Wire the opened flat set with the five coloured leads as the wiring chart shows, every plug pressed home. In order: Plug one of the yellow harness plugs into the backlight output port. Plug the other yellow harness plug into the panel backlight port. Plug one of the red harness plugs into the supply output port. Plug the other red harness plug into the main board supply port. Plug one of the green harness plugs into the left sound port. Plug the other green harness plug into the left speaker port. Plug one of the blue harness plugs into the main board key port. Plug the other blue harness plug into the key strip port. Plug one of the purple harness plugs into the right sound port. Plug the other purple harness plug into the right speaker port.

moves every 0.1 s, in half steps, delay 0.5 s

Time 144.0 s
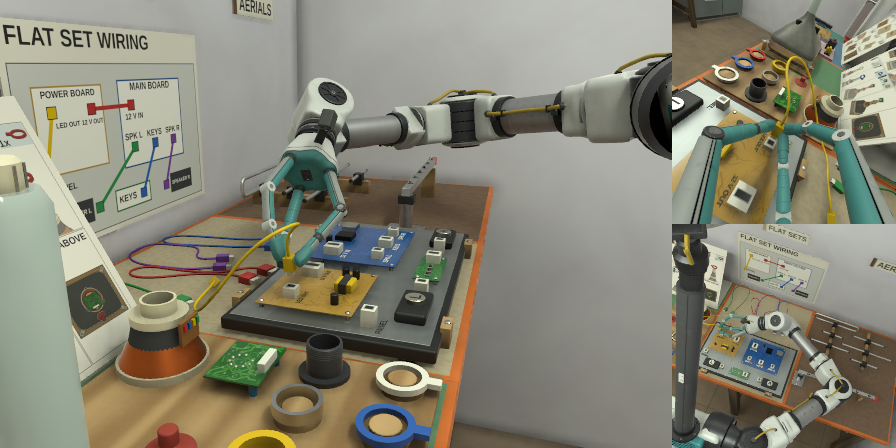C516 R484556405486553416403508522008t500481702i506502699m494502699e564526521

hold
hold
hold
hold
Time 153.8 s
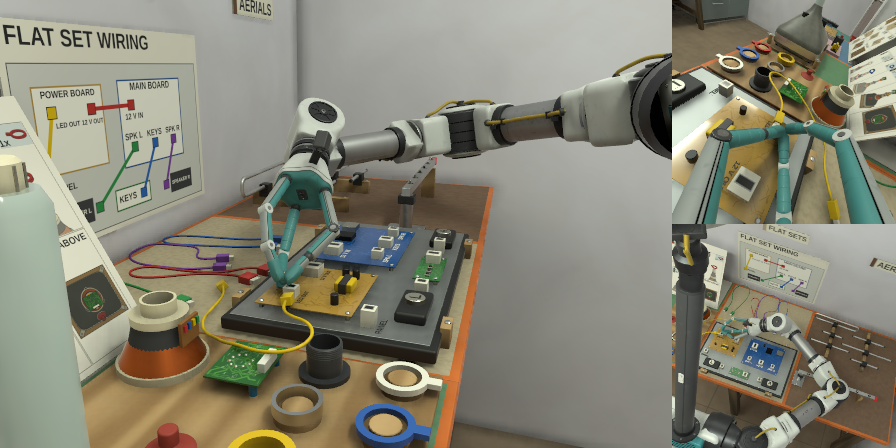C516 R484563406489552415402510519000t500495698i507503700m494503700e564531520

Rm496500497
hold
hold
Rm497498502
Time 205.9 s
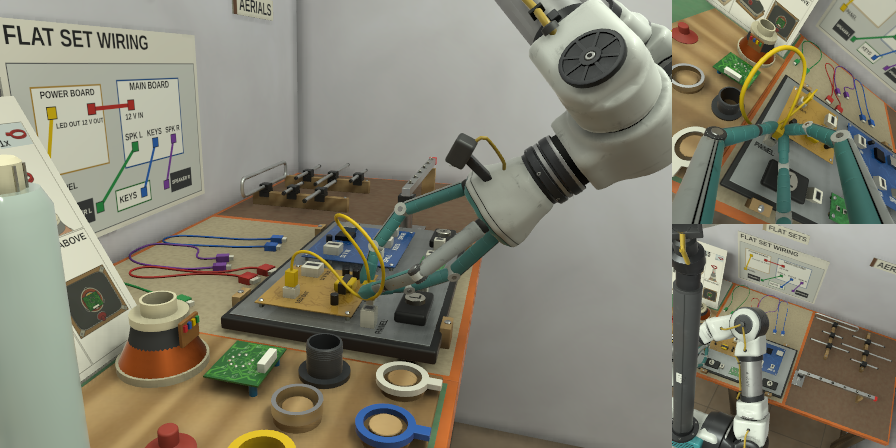C516 R510558390428563527529492595006t500485701i505503700m494503700e539457436

hold
hold
R502502499
R500504498
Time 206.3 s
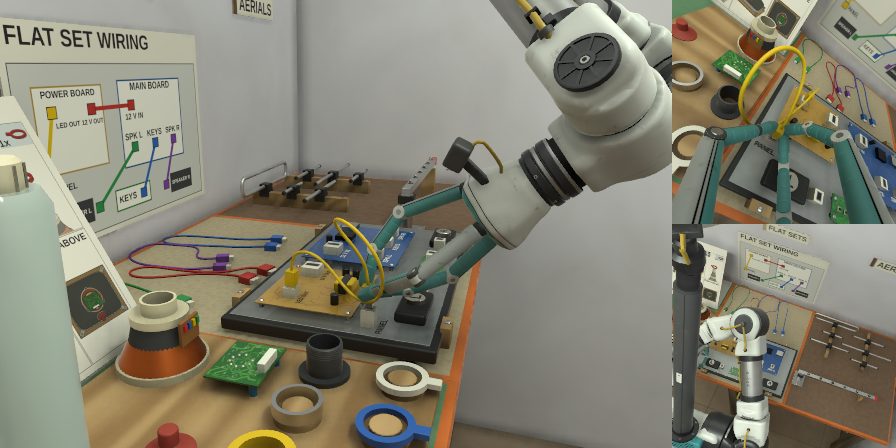C516 R510559390428564527529491595006t500485701i505503700m494503700e539457436

hold
hold
hold
R503504497
R503506497
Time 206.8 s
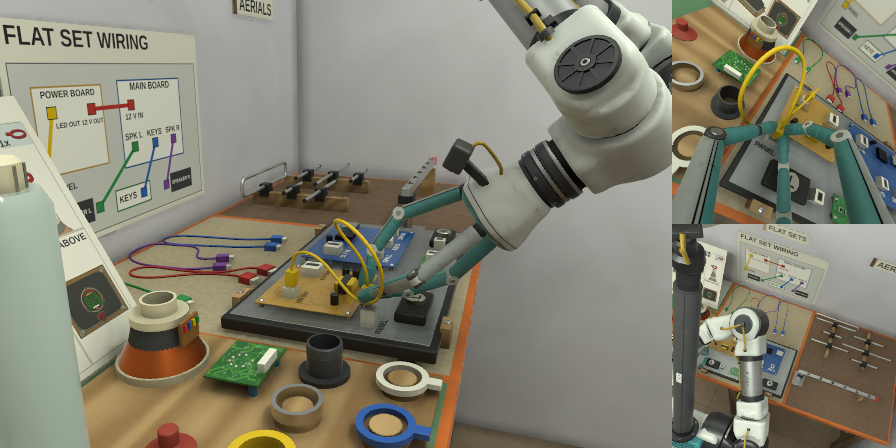C516 R510559390428564527529491595006t500485701i505503700m494503700e539457436

R503508497
hold
hold
hold
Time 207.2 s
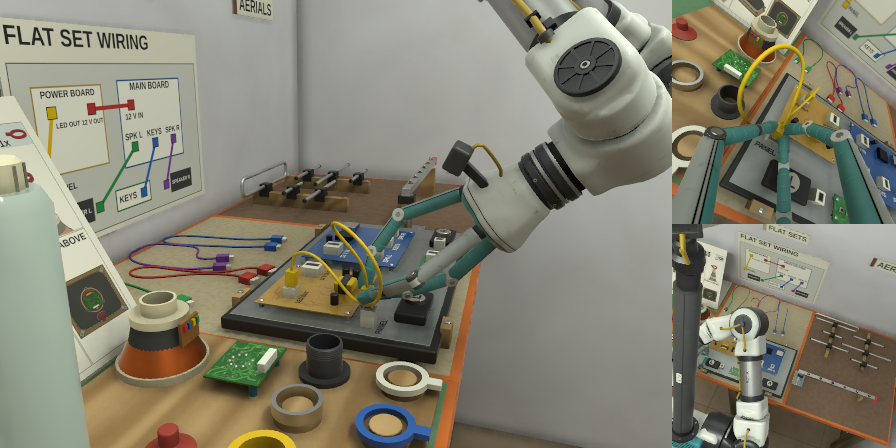C516 R510560390428564527529491595006t500485701i506503700m494503699e539458435

hold
R506508500
R506512501
hold
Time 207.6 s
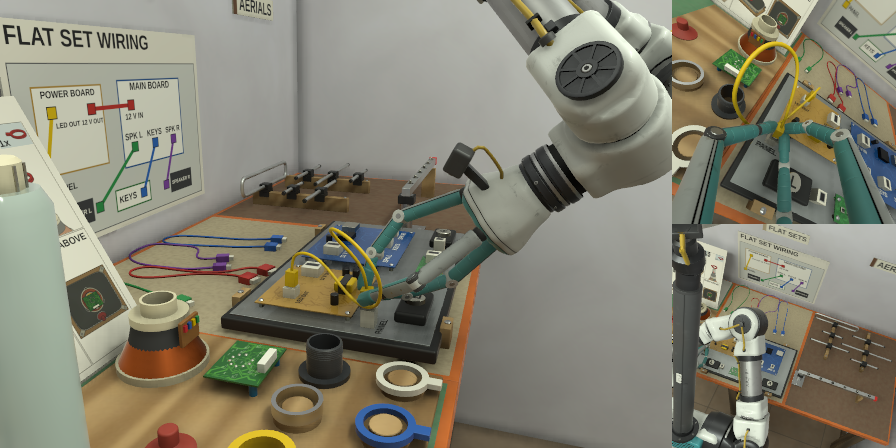C516 R510560390428563527529492595006t500484701i507502700m496503699e538458435

R506510501
hold
hold
R506510501
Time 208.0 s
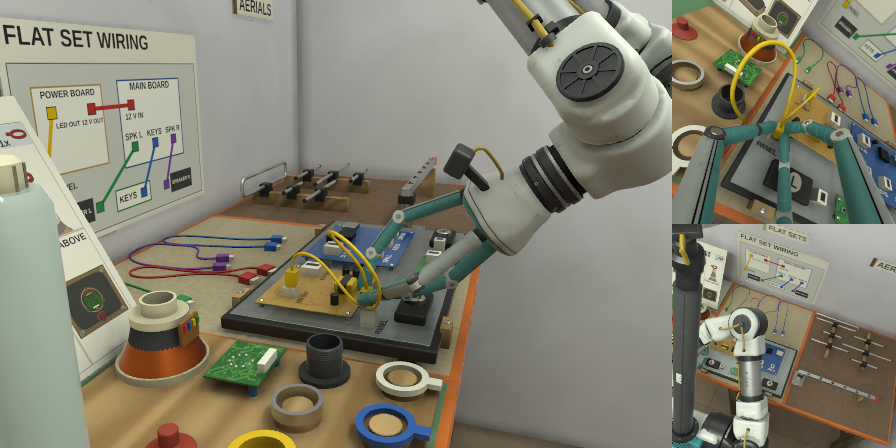C516 R510560390428563527529492595006t500484701i508501700m496503699e538458435

R507512504
R509514504
R509514506
hold
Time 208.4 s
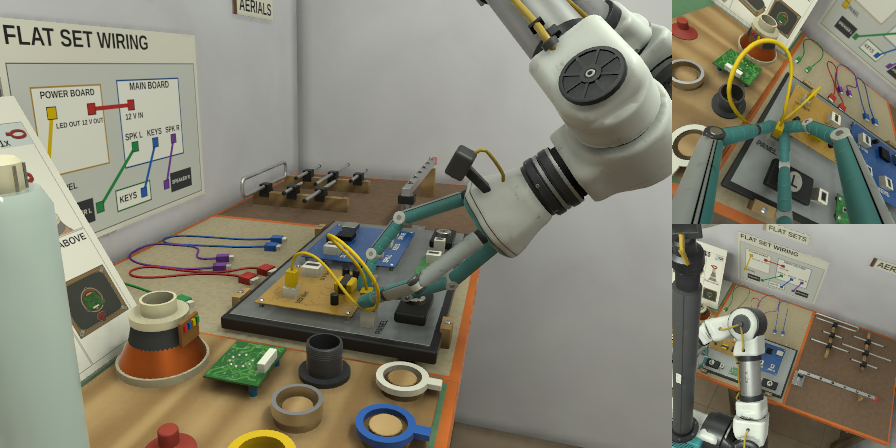C516 R510561390427563527529492595006t500483701i508500700m498502699e538458434

hold
hold
hold
R507512506494500500500
R509514506485500502500
